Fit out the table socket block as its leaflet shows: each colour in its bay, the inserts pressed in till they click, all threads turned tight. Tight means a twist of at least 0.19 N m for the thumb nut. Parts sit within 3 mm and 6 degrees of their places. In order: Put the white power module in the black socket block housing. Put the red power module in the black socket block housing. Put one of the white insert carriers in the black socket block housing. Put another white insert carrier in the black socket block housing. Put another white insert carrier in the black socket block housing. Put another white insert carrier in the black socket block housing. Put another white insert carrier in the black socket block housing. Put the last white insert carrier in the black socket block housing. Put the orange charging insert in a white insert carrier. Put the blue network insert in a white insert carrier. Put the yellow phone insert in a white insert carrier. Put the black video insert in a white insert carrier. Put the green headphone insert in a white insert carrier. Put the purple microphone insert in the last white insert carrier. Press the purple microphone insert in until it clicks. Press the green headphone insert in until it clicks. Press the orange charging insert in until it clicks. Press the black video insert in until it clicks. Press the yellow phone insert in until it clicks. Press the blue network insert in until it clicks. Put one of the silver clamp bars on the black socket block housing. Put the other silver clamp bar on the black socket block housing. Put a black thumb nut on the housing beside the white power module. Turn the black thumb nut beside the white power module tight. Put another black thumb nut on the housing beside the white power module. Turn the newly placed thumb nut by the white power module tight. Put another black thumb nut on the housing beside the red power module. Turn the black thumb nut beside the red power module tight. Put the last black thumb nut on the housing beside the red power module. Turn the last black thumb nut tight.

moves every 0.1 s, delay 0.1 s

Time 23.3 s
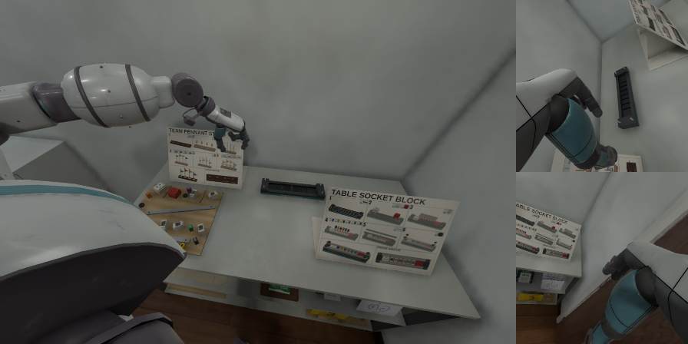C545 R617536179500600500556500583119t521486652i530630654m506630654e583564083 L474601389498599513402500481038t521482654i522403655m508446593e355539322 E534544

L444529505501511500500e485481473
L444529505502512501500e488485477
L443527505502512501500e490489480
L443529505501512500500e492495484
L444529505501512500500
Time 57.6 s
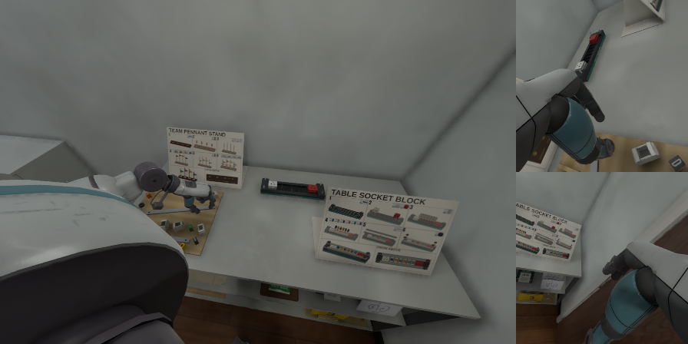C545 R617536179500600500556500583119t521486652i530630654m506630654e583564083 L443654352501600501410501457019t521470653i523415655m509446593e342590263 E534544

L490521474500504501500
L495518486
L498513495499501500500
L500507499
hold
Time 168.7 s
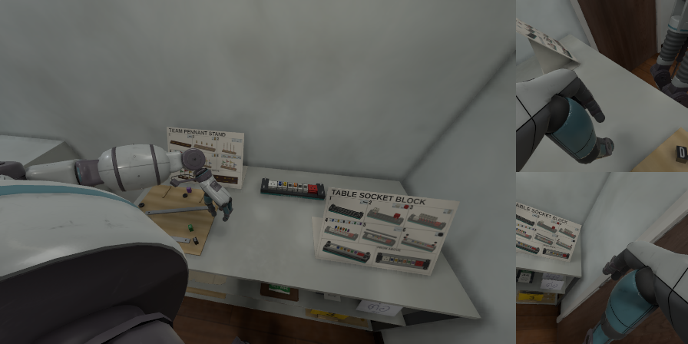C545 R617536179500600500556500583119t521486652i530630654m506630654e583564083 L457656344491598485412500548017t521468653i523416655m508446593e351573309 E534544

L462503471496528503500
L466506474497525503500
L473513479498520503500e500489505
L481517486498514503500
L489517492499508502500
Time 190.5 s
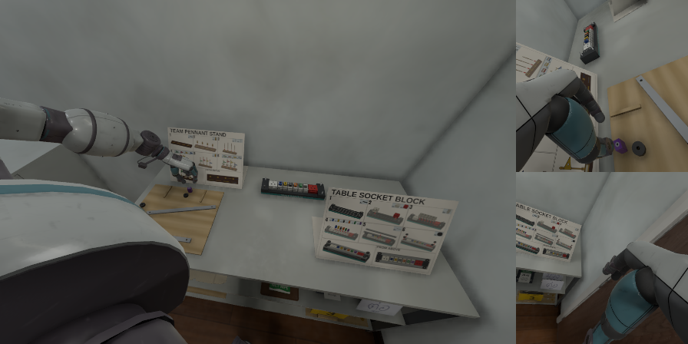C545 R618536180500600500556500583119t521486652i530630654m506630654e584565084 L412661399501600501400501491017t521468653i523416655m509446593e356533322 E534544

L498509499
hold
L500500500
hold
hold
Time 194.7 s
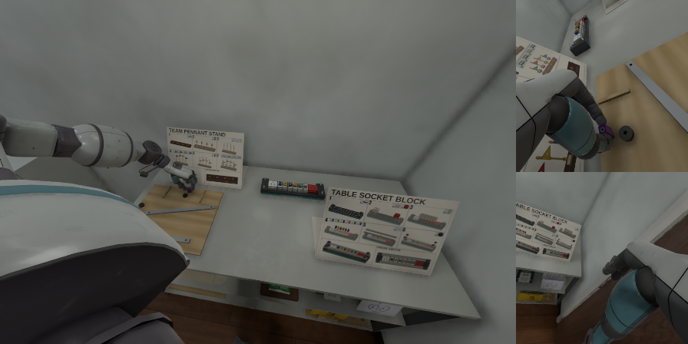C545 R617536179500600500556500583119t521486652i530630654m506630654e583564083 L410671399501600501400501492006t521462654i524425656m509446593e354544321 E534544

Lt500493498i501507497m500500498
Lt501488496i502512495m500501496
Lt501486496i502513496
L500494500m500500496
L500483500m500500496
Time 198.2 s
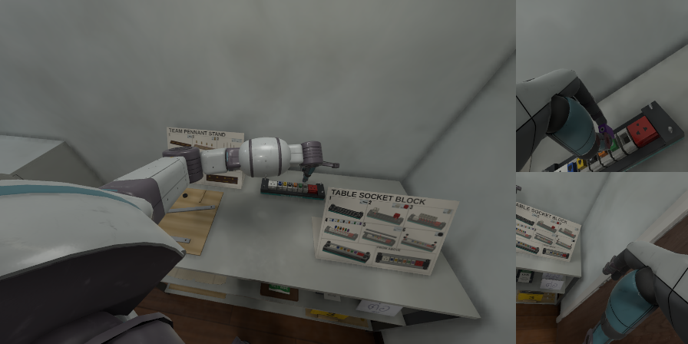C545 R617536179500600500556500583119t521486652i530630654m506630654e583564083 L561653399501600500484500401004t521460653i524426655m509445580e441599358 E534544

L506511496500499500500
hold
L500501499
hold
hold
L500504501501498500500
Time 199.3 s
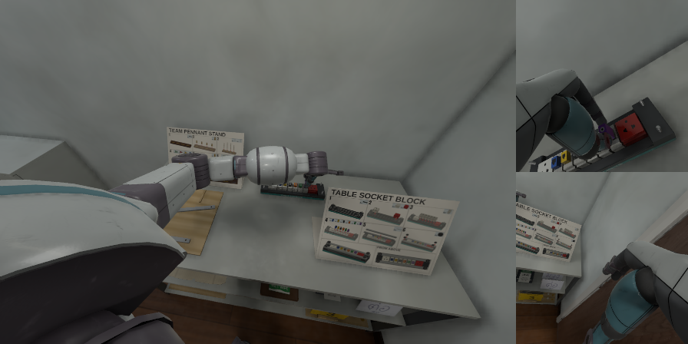C545 R617536179500600500556500583119t521486652i530630654m506630654e583564083 L563660398501600502490502401004t521460653i524426655m509445580e444603356 E534544

L500508500
L500507500
hold
hold
L500500500
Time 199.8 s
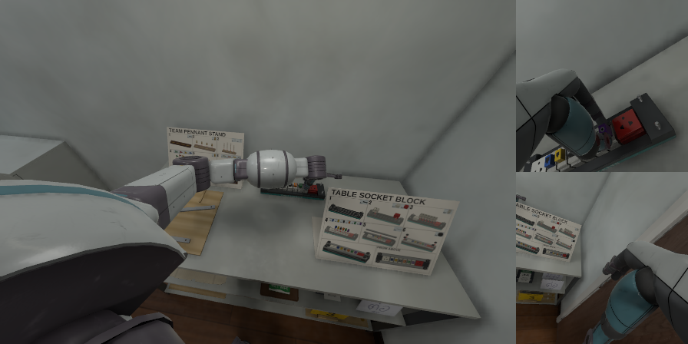C545 R617536179500600500556500583119t521486652i530630654m506630654e583564083 L563664398501600503490503401004t521460653i524426655m509445580e444604355 E534544

hold
Lt502491497i502510497m500499499
L500500500499499500500t501497499i501503499m500500499
Lt500501500i500499500m500501500e501497502
Lm500501501
Lt500501500
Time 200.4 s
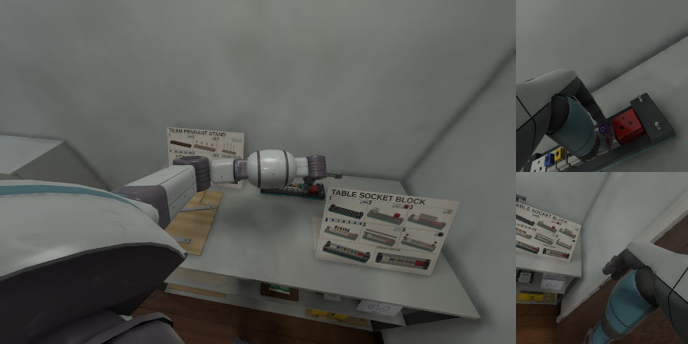C545 R617536179500600500556500583119t521486652i530630654m506630654e583564083 L563664398501600502491502400006t521462653i524425655m509445579e445604355 E534544

Li500499500
L500498500t500503500i499497500
L500491500t500507500i498492499m500500502
L500484500t500506500m500503505
L500483500t500503500i499495500m500501508
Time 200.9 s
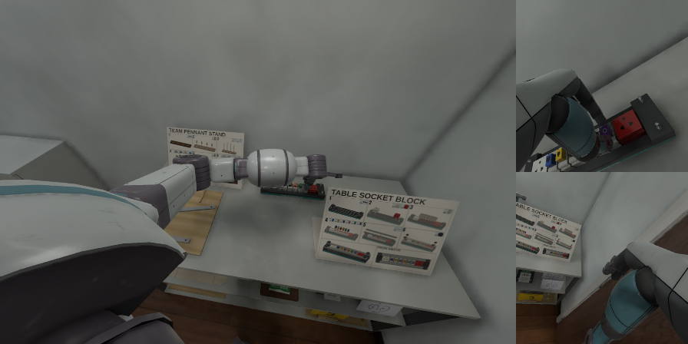C545 R617536179500600500556500583119t521486652i530630654m506630654e583564083 L563662398501600502491502400012t521465653i523421655m509445580e444603356 E534544

L500487500m500500508
L500493500m499498505
Lm499499504
hold
L500499501m500500503
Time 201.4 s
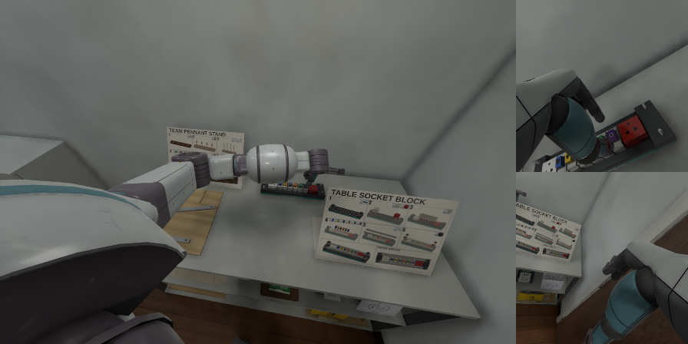C545 R617536179500600500556500583119t521486652i530630654m506630654e583564083 L563656398501600502491502400017t521468653i523416655m508446590e444602357 E534544

hold
L500500500
Lt505497501i500496501m500500502
Lt535482497i499473499m499499517
Lt558459482i502440489m497463555
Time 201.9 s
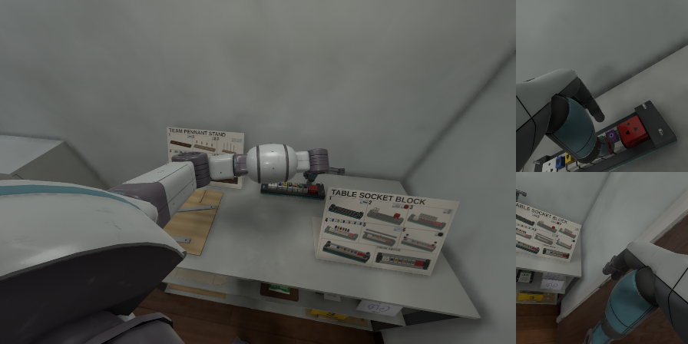C545 R617536179500600500556500583119t521486652i530630654m506630654e583564083 L563656398501600502491502400017t525466654i522412655m508446594e444602357 E534544

Lt556438462i512422471m497399552
Lt525430448i511440468m499377514
Lt493443454i511472479m501410480
Lt483467474i506492492
Lt491489491i502503503m500492494
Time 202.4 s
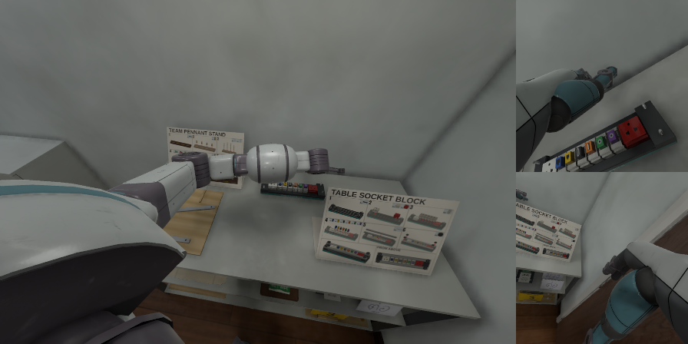C545 R617536179500600500556500583119t521486652i530630654m506630654e583564083 L563656398501600502491502400033t579376593i536327624m506318633e444602357 E534544

Lt497507506i494525521m499527516
Lt493526516i489564534m499585519
Lt480543516i490597525m502618478
Lt466553503i496579509m503591445
Lt466544493i500544498m504539447
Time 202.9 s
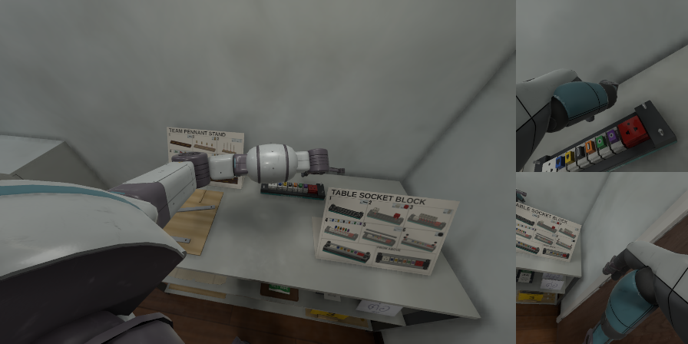C545 R617536179500600500556500583119t521486652i530630654m506630654e583564083 L563656398501600502491502400000t555415608i524421658m507438619e444602357 E534544

Lt478528493
Lt487512494m500501492
Lt495502497i501504499
L499502500t497502498i501504499
L496505498500501500500t498501498i501505499
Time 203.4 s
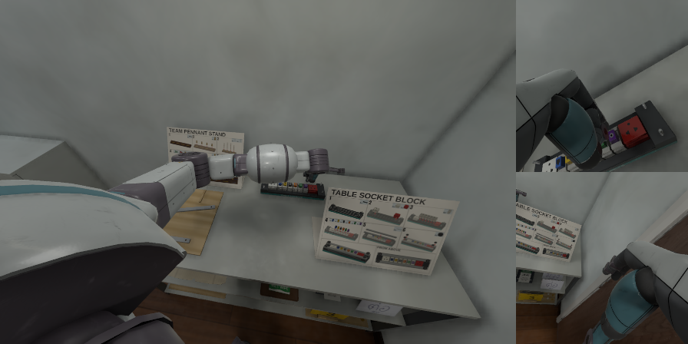C545 R617536179500600500556500583119t521486652i530630654m506630654e583564083 L563656398501600502491502400000t531444601i525435655m508445593e444602357 E534544

L495507498
L497508499i500503499
L500508499
L501509499
L500508500i500502499e500500500
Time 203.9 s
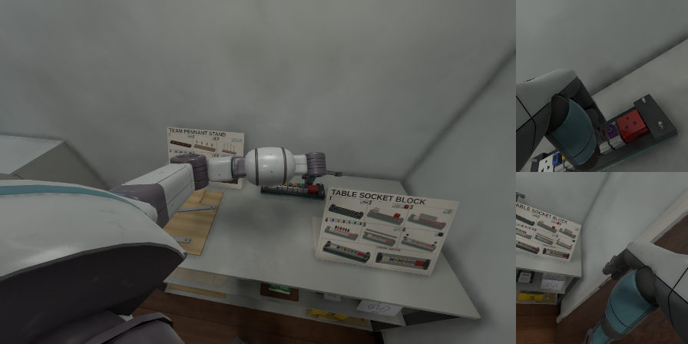C545 R617536179500600500556500583119t521486652i530630654m506630654e583564083 L562661398501600502490502401000t529445599i526440654m508446593e443603355 E534544

L500508501
L499508500i500502499
L499509499
L500510499
L500510498i500499501
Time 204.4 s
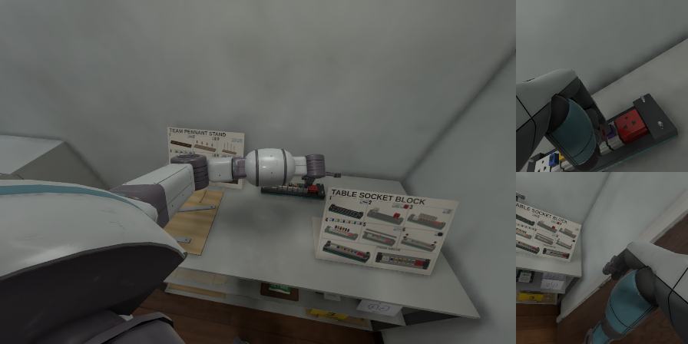C544 R618536180500600500556500583119t521486652i530630654m506630654e584564083 L562662399501600502490503401000t529445599i526443652m508446593e443603356 E534544

L500505498i500499501
L500497498
L493493500i499497501
L481493503
L479497503
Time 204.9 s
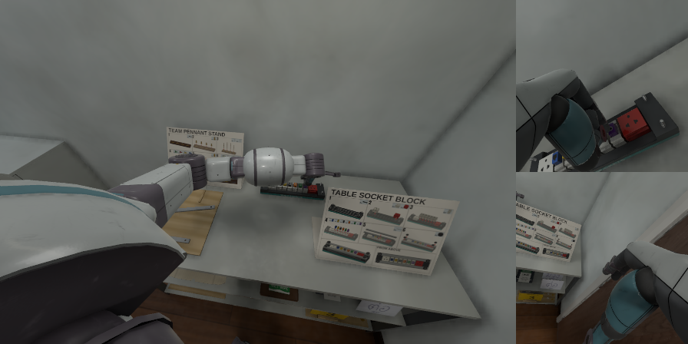C545 R617536179500600500556500583119t521486652i530630654m506630654e583564083 L557660398501600502490502401000t529445600i526439654m508446593e438602355 E534544

L488504501i500501500
L498508500e499499500
L501509500
L501508501
L499510499i500501500
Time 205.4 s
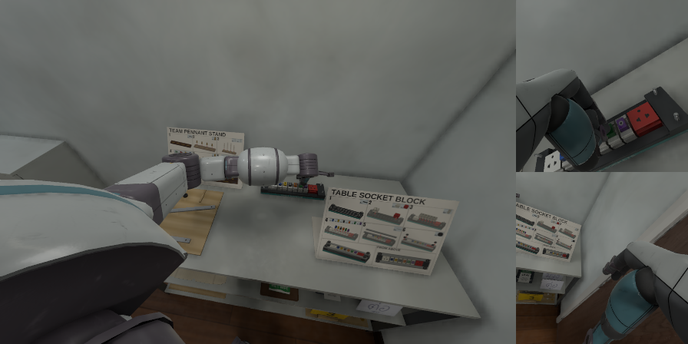C544 R617536180500600500556500583119t521486652i530630654m506630654e583564083 L555662399501600502490502401000t529445600i526442653m508446593e436602356 E534544

L499511499
Li500499500
L500505499i500498501
L500497499
L493493501499500501500i499498501
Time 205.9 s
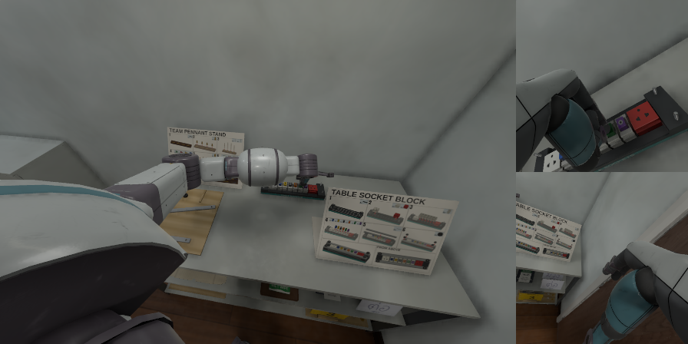C544 R617536180500600500556500583119t521486652i530630654m506630654e583564083 L555662399501600502490502401000t529446600i526441654m508446593e437602356 E534544

L481493504
L479497504i500501500
L488505501
L497508499
L501509500
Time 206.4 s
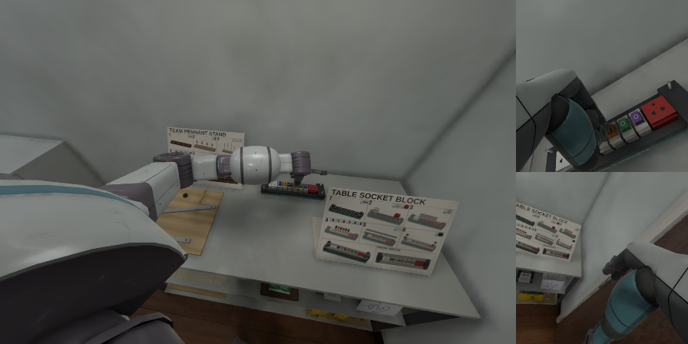C544 R617535179501600500556500583119t521486652i530630654m506630654e584564083 L548662400501600501490502401000t529445600i526440654m508446593e431601355 E534544

L502508500e501500501
L500510499
L500511499
Li500499500
L501505499
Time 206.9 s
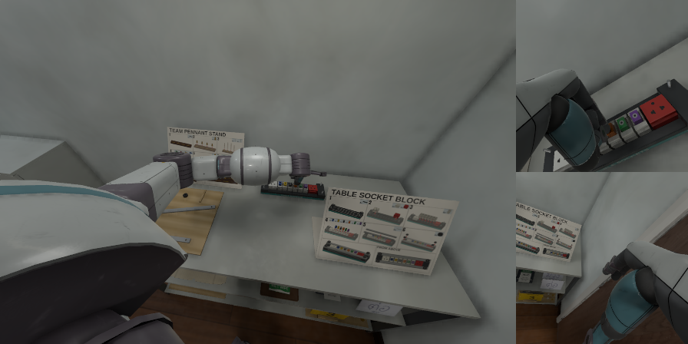C544 R617536179500600500556500583119t521486652i530630654m506630654e584564083 L549662400501600502490502401000t529446600i526442653m508446593e431601356 E534544

L501497499i500498501
L494493501i499497501
L482493503i500498501
L478498503i500501500
L487505501
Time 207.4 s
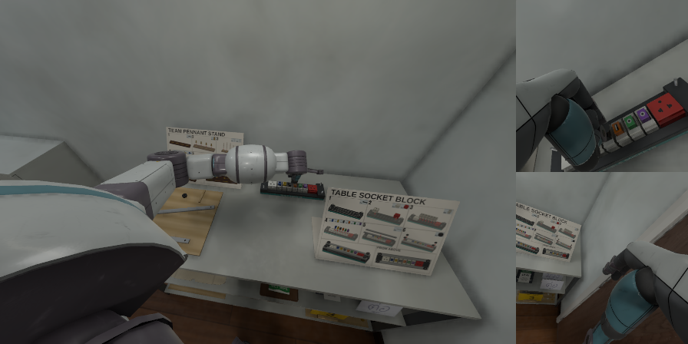C545 R617535179500600500556500583119t521486652i530630654m506630654e583564083 L543660400500600502490502401000t529445600i526439654m508446593e426599355 E534544

L498508500
L502509500
L501508500
L499510499
L499511499i500499500
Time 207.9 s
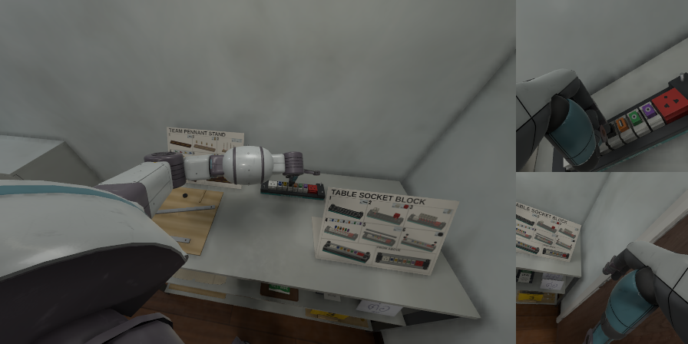C544 R617536179500600500556500583119t521486652i530630654m506630654e583564083 L542662401501600502490502401000t529446600i526441653m508446593e424600355 E534544

Le501500500
L500506499
L500498499i500497501
L494493501
L482493503
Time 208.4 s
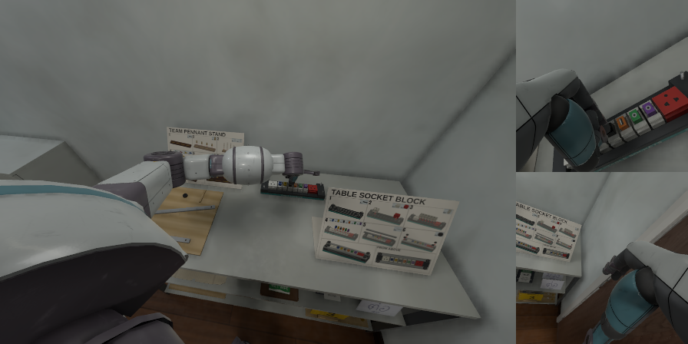C545 R617536179500600500556500583119t521486652i530630654m506630654e583564083 L540661400501600502490502401000t529446600i526440654m508446593e422598354 E534544

L479497503i499500500
L487505501i500501500
L497508500
L501509501
L501508501
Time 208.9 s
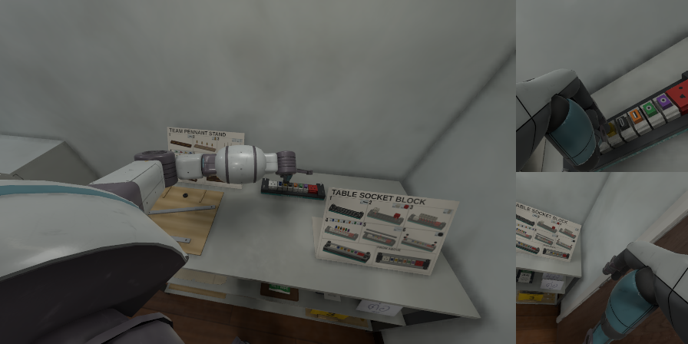C545 R617536179501600500556500583119t521486652i530630654m506630654e583564083 L535662402501600502490502401000t529445600i526442653m508446593e418598354 E534544

L500510499i500499500
L499511499
Li499497501
L501506498i499496502
L501498498e500496503
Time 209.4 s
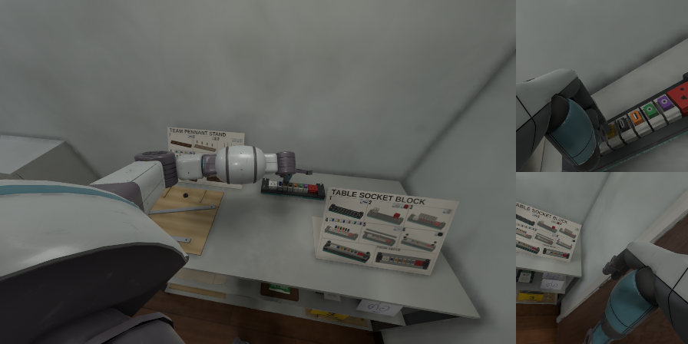C544 R618536180500600500556500583119t521486652i530630654m506630654e584564083 L536662402501600502490502401000t529445600i526442653m508446593e418598354 E534544

L493494500i499497501
L481493504
L479498503i500501500
L488505501
L498508500
